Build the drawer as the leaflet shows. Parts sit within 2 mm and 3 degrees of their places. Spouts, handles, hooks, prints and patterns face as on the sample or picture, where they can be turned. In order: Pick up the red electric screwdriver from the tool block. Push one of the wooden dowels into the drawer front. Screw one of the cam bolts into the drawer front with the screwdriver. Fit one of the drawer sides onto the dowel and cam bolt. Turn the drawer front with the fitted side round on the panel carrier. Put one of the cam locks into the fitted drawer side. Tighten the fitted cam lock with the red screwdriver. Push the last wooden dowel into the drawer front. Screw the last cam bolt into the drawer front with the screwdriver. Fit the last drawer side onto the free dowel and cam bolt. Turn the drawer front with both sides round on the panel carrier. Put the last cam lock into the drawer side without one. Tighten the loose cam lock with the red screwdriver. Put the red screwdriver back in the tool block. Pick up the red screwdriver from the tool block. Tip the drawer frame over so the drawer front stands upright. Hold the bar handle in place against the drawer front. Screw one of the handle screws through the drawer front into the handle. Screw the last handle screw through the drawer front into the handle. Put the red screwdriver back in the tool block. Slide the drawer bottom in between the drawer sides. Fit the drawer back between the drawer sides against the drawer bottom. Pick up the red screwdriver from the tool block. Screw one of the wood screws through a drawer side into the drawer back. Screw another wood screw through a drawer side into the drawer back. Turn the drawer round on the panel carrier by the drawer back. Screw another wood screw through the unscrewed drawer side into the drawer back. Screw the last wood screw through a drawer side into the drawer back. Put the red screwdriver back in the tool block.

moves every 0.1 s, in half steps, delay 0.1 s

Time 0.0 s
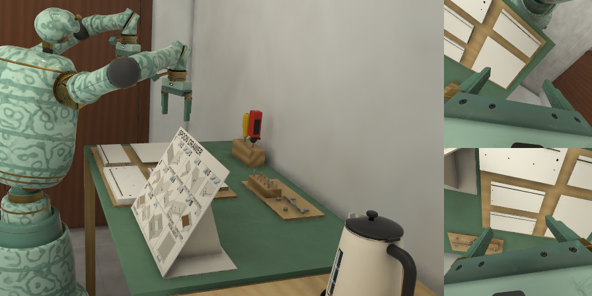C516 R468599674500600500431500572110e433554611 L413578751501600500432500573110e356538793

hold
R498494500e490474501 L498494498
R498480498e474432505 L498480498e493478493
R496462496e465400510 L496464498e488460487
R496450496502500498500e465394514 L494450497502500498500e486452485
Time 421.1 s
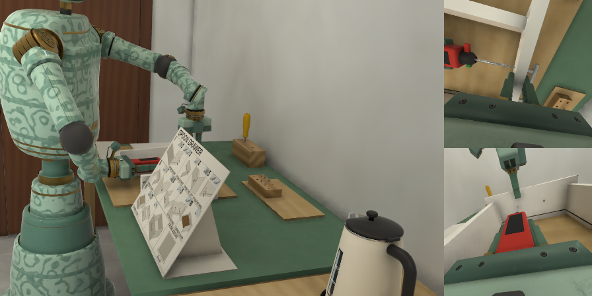C516 R452641667591501542542500409042e405598585 L486633680503600501591497542017e453565743

hold
hold
hold
hold
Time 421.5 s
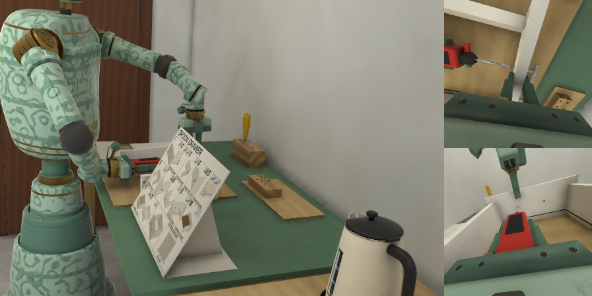C516 R452641667591501542542500409042e405598585 L486633680503600501591497542017e453565743

hold
hold
hold
hold
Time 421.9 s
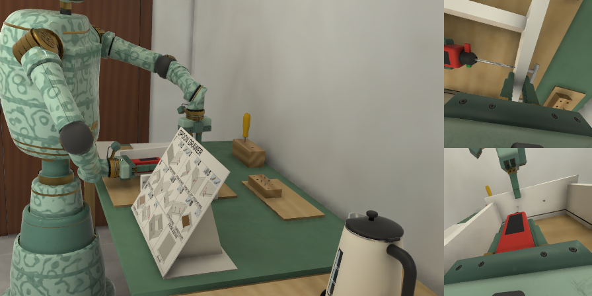C516 R452641667591501542542500409042e405598585 L486633680503600501591497542017e453565743

R507496502 L486500493
R510496505 L483500493
R511496506 L482500492
R514496507 L479502491
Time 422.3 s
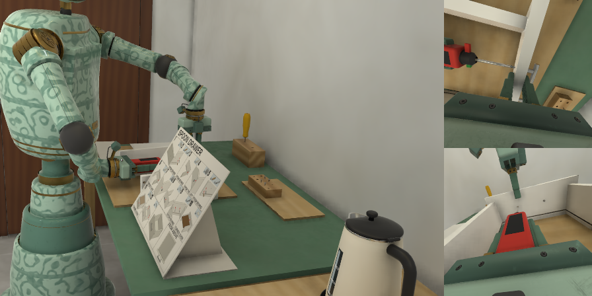C516 R452641667591500542542500409042e405598586 L486633680503600501591497542017e453565743

hold
R515496505
hold
R515494505
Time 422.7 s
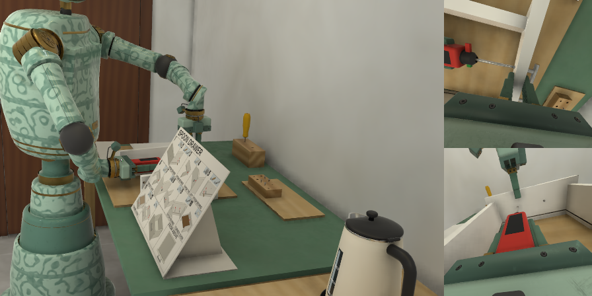C516 R453641667591500542542500409042e405598586 L486633680503600502591496542017e453565743

hold
hold
hold
R517496507
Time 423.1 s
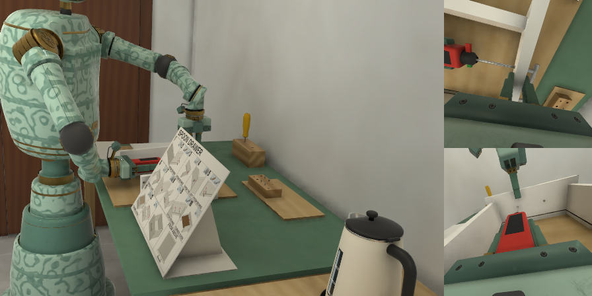C516 R453641667591500542542500409042e405598586 L486633680503600502591496542017e453565743

R521496509
R522496510
R523494509
R525494510 L480502489
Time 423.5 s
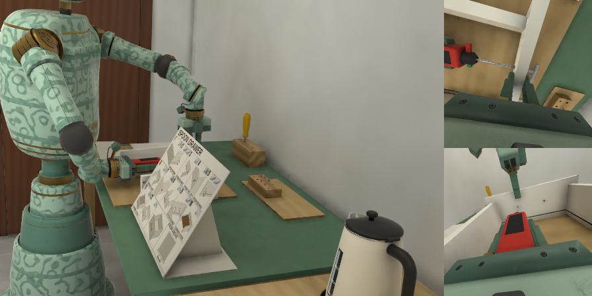C516 R453641667591500542542500409042e405598586 L486633681503600502591496542017e453565744

R526494509
hold
hold
R528496511
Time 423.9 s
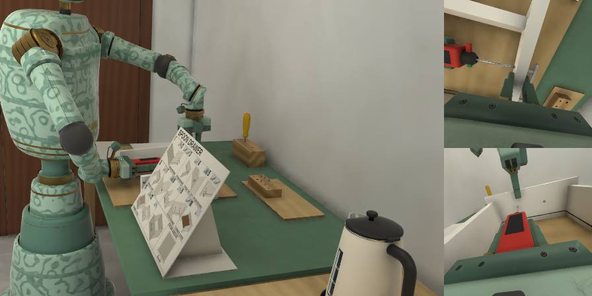C516 R453641667591500542542498409042e405598586 L486633681504600502591496542017e453565743

hold
hold
R528494511
hold
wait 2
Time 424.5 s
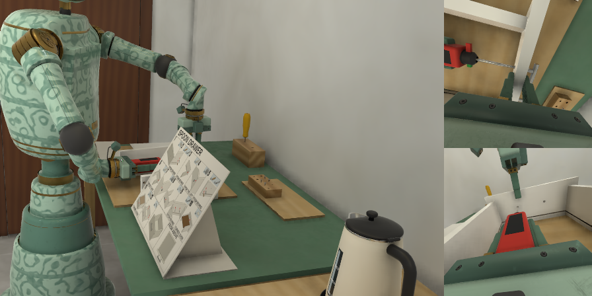C516 R453641667591500542542498409042e406598586 L486633681504600502591496542017e453565743

hold
R522494507 L485502492
R515492505 L490502495
R511492504 L495502497
R507494502 L499500498
R499494498 L499500498
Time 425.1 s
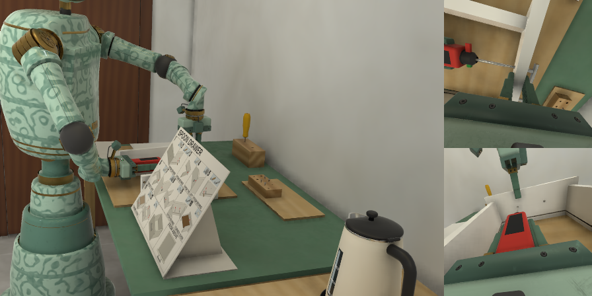C516 R453641667591501542542499409042e406598586 L486633681503600501591497542017e453565744

R490494495
R490494495
hold
hold
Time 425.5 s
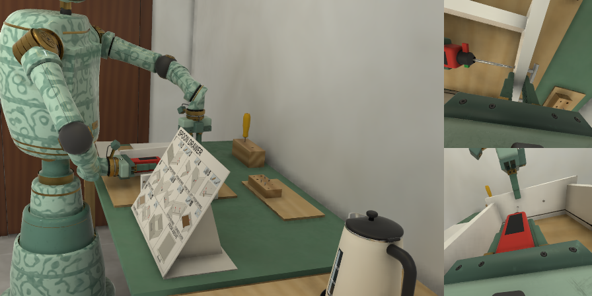C516 R452640667591501542542500409042e405598585 L486633681503600501591497542017e453565744

hold
R479498491
R462498483
R445498473
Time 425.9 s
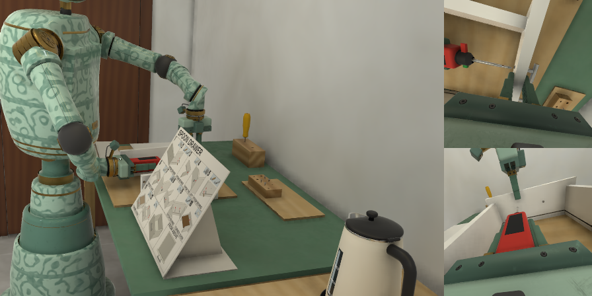C516 R450640666591500542542500409042e404598584 L486633681503600501591497542017e453565744

R433496468502500499500
R422494462506498498500e461496467
R415492457510498497500e458494467
R415488454510498497500e453494467
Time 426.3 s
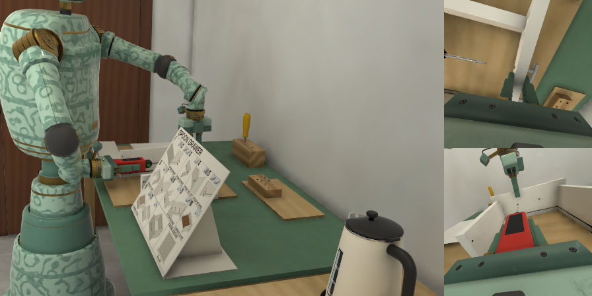C516 R434640658591499543543502410042e394598577 L486633681503600501591497542017e453565744

R415488454510498497500e451494468
R426490460510498497500e452494472
R440492467509498498500e448494476
R455494475506498498500
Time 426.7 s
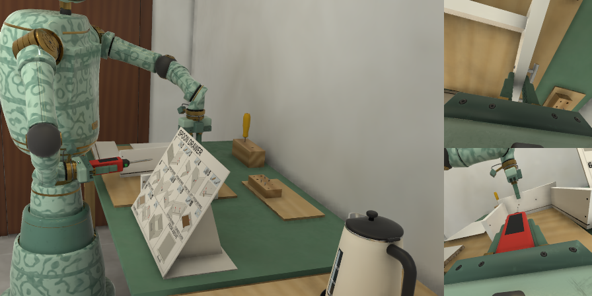C516 R418638649590494544544508410042e383596570 L486633681503600501591497542017e453565744

R467496483
R482496492502500499500
hold
hold
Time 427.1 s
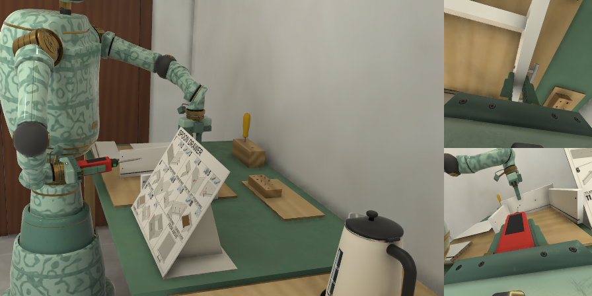C516 R412637646590493544544509411042e380596569 L486633681503600501591497542017e453565744

hold
L507496502500506500500
L518492508500514500500
L531492515500522500500
L538490517500526500500
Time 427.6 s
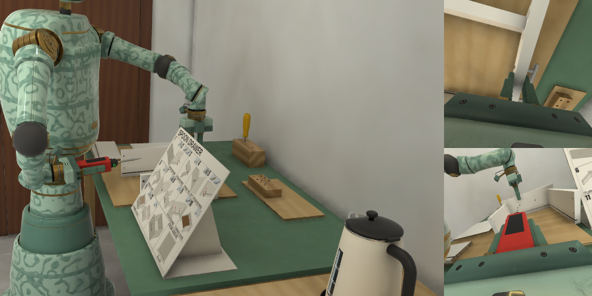C516 R412637646590493544544509411042e380596569 L488633681503600501593497537017e453566744

L535490510500528500500
L524492498500530500500
L509492479500530500500
L495492467500530500500
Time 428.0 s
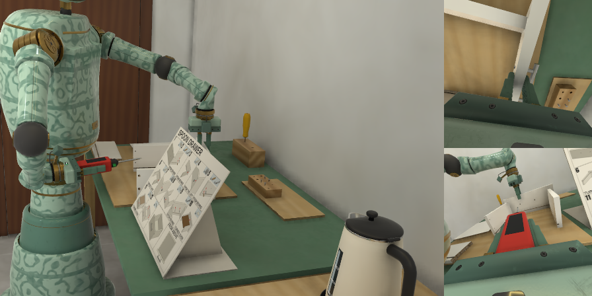C516 R412637646590493544544509411042e380596569 L495633683503600500599498516017e452566741

L482492460500526500500
L476494463500520500500
L483498477500508500500
L492502491500498500500
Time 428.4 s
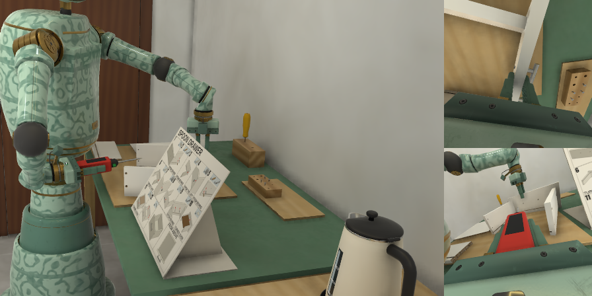C516 R412637646590493544544509411042e380596569 L493633676503600500600497498017e452567735

hold
hold
hold
L499500498500496500526
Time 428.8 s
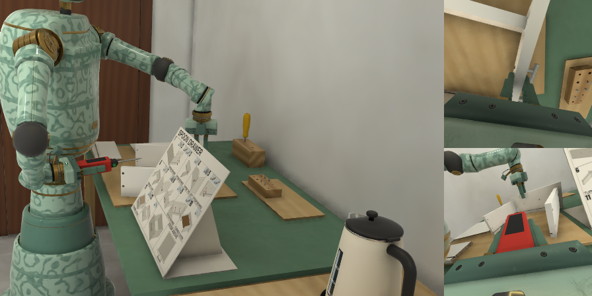C516 R412637646590493544544509411042e380596569 L492633675503600500600497497017e451567734

L500500500
hold
hold
hold
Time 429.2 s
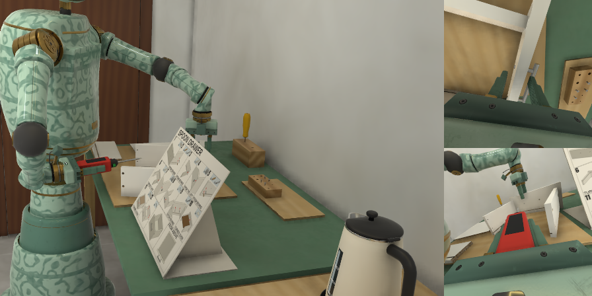C516 R412637646590493544544509411042e380596569 L492633675503600500600497499043e451567734

hold
hold
R513482497504500499500 L498478501
R529464494 L496456501
R543446489507500499500 L494442502
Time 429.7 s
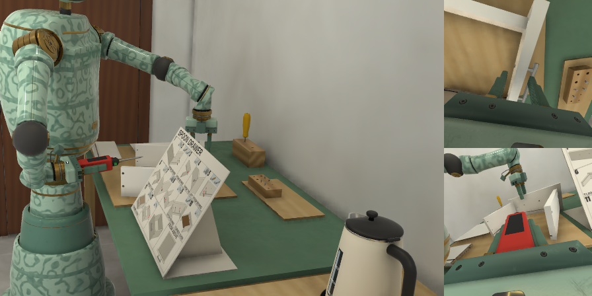C516 R414635645590492544544511411042e380595568 L492630675503600500600497499043e452566735

R552434487510500499500 L490438506498502501500
R562422486511498498500 L485448507
R568416484513498497500e521442469 L487462509498498504500
R569412482513500497500 L491480505
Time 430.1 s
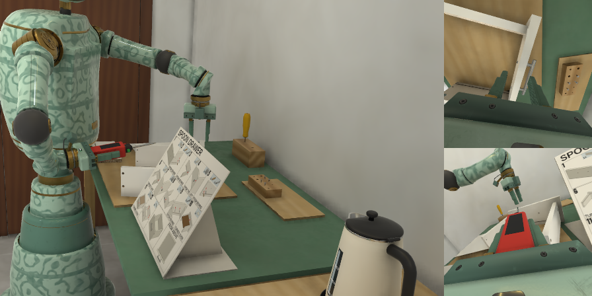C516 R426620643589488544545517412042e384585562 L490619676502600499600498498043e454560739

R569412482513500500500
R569412482513500500500
R569414482511500498500
R569416482511500498500
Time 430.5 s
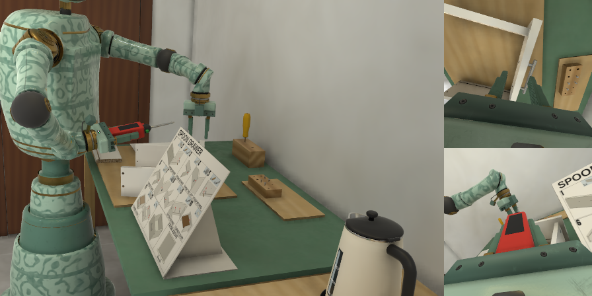C516 R443599638589484543546526415042e385570554 L489617676501600498600499499043e454559741

R567416482511500498500e504454489
R561424485511500498500e505460490
R549436487510500499500e503470495
R536452490507500499500
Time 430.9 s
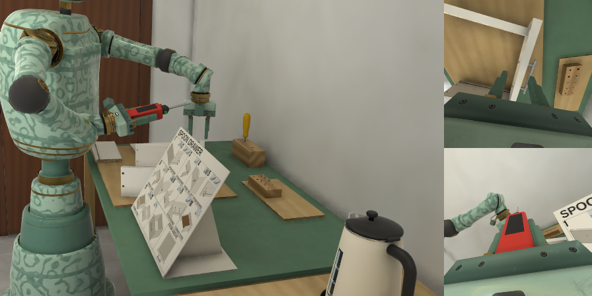C516 R456584635589480542546532418042e386561552 L489617676501600498600499499043e454559740

R526466493504500499500
R515480495
R504492499502502499500
hold
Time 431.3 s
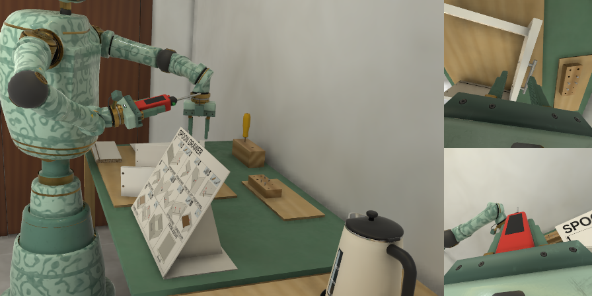C516 R460579634588479541547534418042e386559551 L489617676501600498600499499043e454559740

hold
hold
B500500504
B501499512
R498498501 B502498522
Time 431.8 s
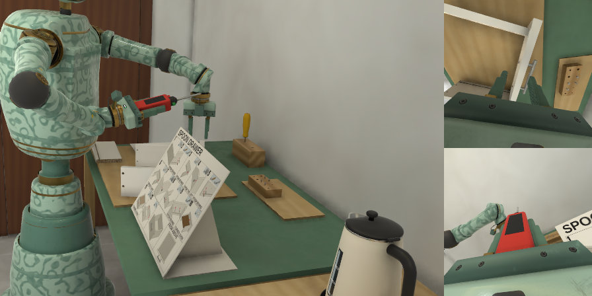C516 R460579635588478541547534418042e388559552 L489617677501600498600499500043e453559742

B502497531
B502496539
B503496546
B504496553
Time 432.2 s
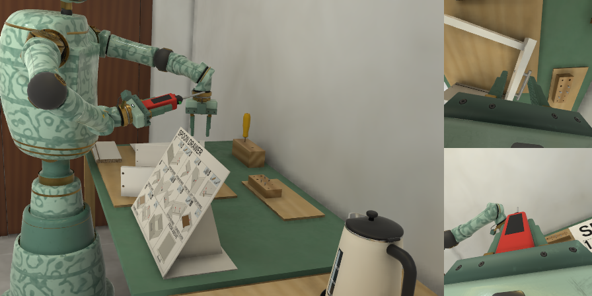C516 R466579644584478550555534423042e404559554 L490617689501600498599499510043e448559750

B504495560
B504494566
B505494571
B505493575
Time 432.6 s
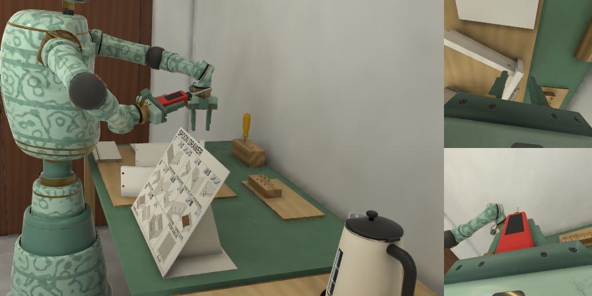C516 R473579659575478563566534433042e423559560 L490617708501600499597499526043e439559760

B505493578
B506493581
B506493582
B506493583
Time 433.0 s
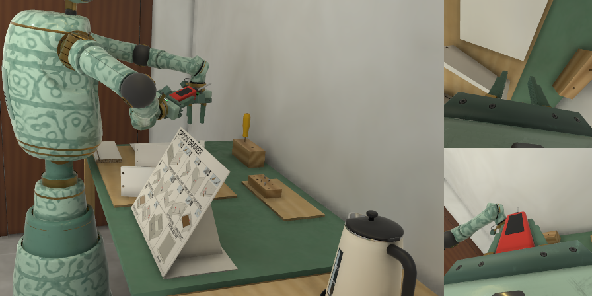C516 R478579687556478580581534453042e460559581 L482617738502600499586499550043e417559777

B506493583
B506493581
B505493579
B505494575
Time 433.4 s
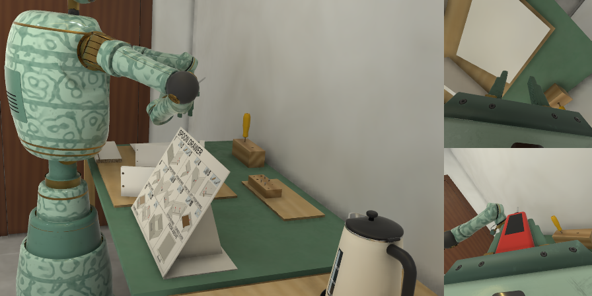C516 R477579713534478591590534474042e485559606 L469617763502600499572499570043e396559785

B505494571
B505494565
B504495559
B503496552
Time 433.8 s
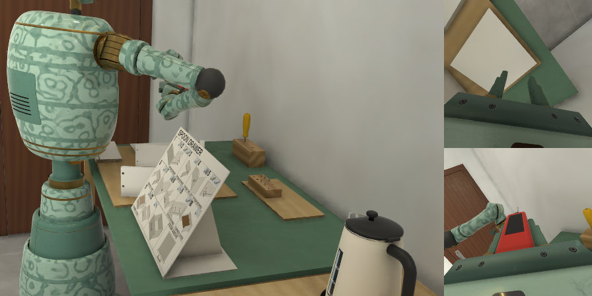C516 R471579734515478596594534493042e501559630 L452617782502600500556499583043e377559788

B503496545
B503497538
B502497529
B501498520
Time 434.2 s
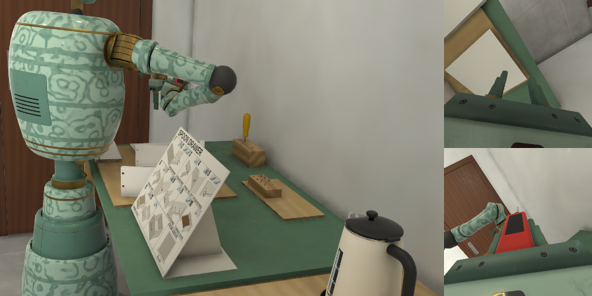C516 R466579745504478598594534504042e506559642 L441617790502600500546499589043e368559788

B501499511
hold
hold
hold
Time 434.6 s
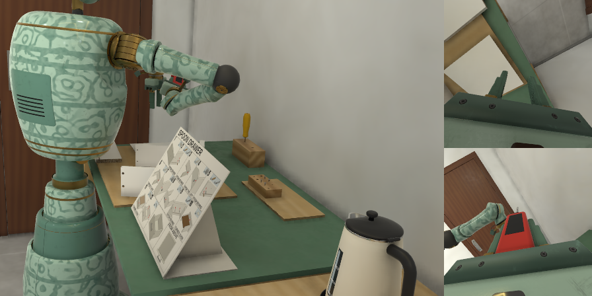C516 R464579749500478598594534508042e509559648 L438617793502600500542499591043e365559788

hold
hold
hold
R514500502497504505500
R530502503497510512500
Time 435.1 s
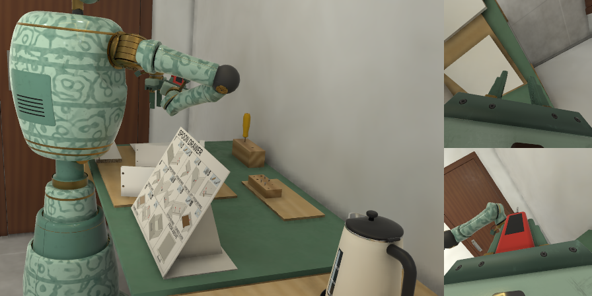C516 R464579749500478598594534508042e508559648 L438617793502600500542499591043e365559788

R545504503494514517500
R553506505493518521500
R560506508491520524500
R561508506491522529500
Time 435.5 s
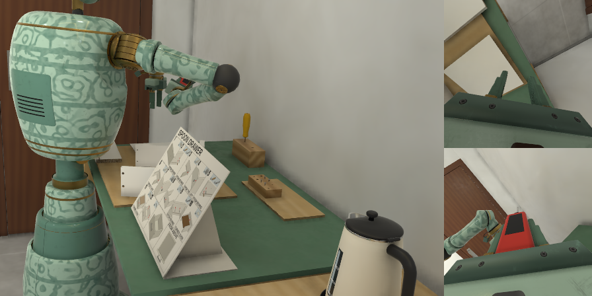C516 R473580750511483598589545497042e508559646 L438617793502600500542499591043e365559788

R558508503491524529500
R552508502489524528500
R547506502489524528500
R542506500491524529500
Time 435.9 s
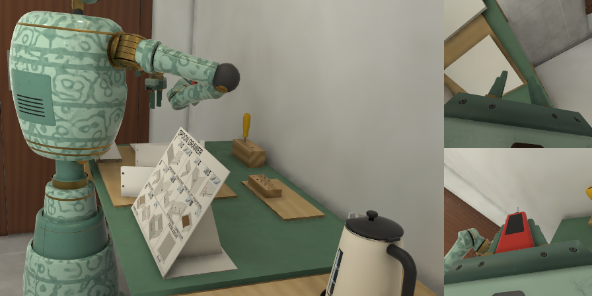C516 R486583751530495595576562480042e508558645 L438617793502600500542499591043e365559788

R538506498491524529500
R534506498489524528500
R530506496489524528500
R527506495491522529500e504486515
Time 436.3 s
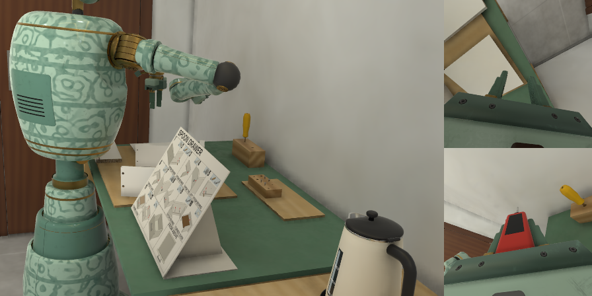C516 R495585751547513587553575460042e509557646 L438617793502600500542499591043e365559788

R523506493491522529500e504488515
R521506492489524528500
R519506493489524528500
R517504492491522529500
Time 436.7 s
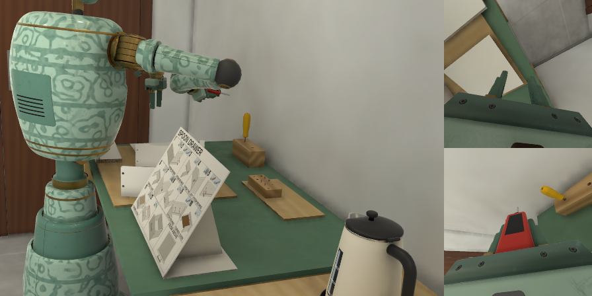C516 R500587750556528578531580449042e509555649 L438617793502600500542499591043e365559788

R515506491491522529500
R513506491489524528500
R511506490489524528500
R511506490489524528500
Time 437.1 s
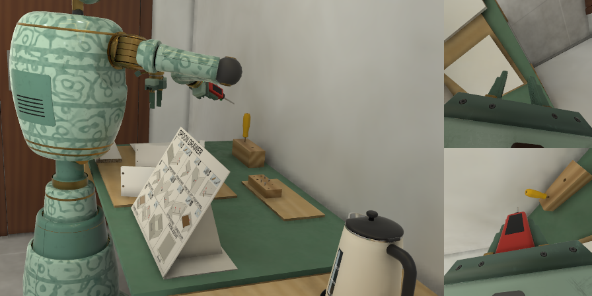C516 R504589748560549563500579439042e510553653 L438617793502600500542499591043e365559788

R511504490491522529500
R511504490491522529500
R513504491489524528500
R513506491489524528500
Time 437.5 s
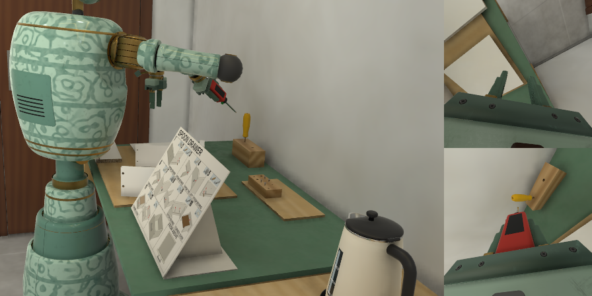C516 R506590746558564551476573436042e510551655 L438617793502600500542499591043e365559788

R517504492492522527500
R519504493492522527500
R521504492489524528500
R525504494489524528500
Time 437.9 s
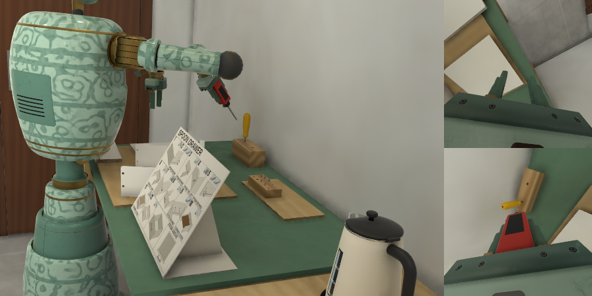C516 R511592744548580534448558437042e511549659 L438617793502600500542499591043e365559788

R530504496489522528500
R535504496490522526500
R540504499492522527500
R547504499492524527500
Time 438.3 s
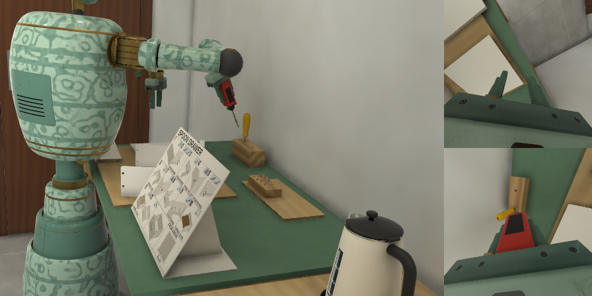C516 R516593744537591522430542443042e511548661 L438617793502600500542499591043e365559788

R555506501490524526500
R562506504490522526500
R567506507490522526500
R574508507490522526500
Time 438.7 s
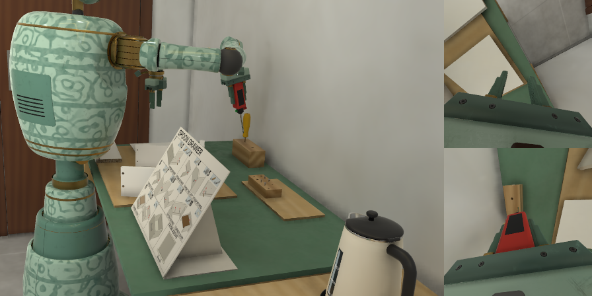C516 R530596745516598509412518456042e510547670 L438617793502600500542499591043e365559788

R572516507492520523500
R559524505494516517500
R536530503497510507500
R513530500
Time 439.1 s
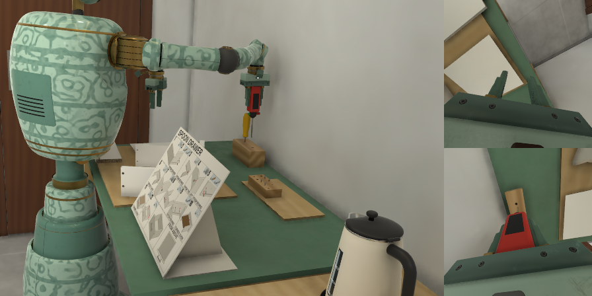C516 R543599746501600502406502466042e508548681 L438617793502600500542499591043e365559788

R503518497
R499504497500500500500
hold
hold
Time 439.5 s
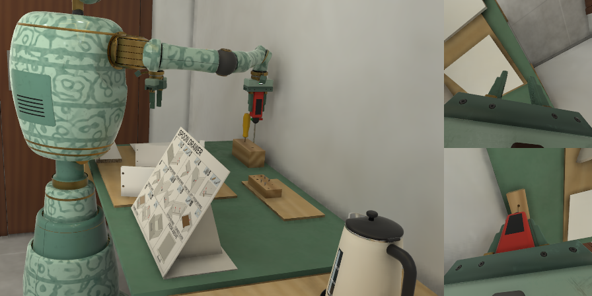C516 R545604746500600502405501468042e507550683 L438617793502600500542499591043e365559788

hold
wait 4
R498494499
hold
hold
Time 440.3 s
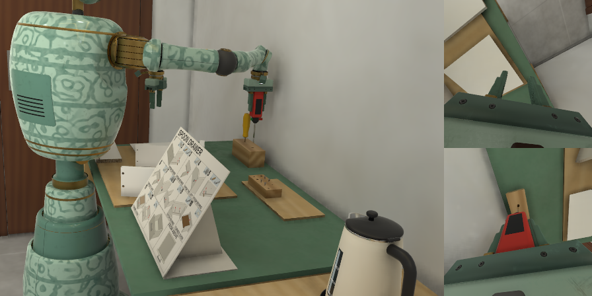C516 R545604746500600502405501468042e507550684 L438617793502600500542499591043e365559788

hold
R498512499
R496524498
R496524498
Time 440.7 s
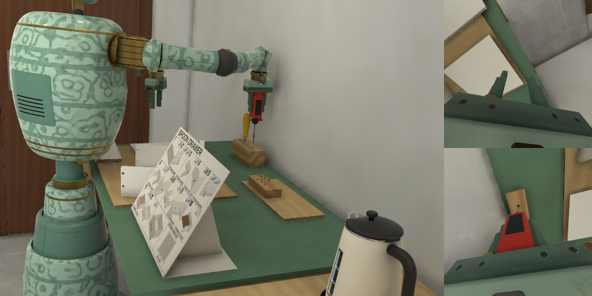C516 R545606746500600502405501468042e507551684 L438617793502600500542499591043e365559788

R499518497e500502500
R498508499
R498498499500500500500
hold
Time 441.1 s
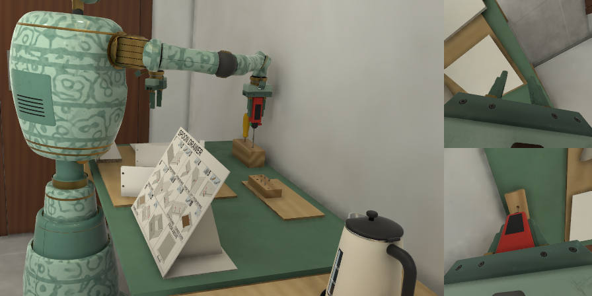C516 R544609746500600502405501468042e507552683 L438617793502600500542499591043e365559788

hold
hold
R498516499
R498536499
R498550499
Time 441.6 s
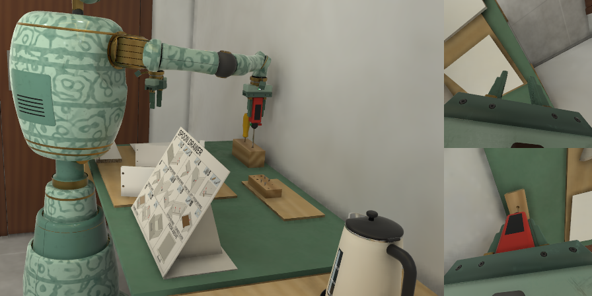C516 R544611746500600502405500468042e507552684 L438617793502600500542499591043e365559788

R498550499
R498542499
R498532499
R498516499
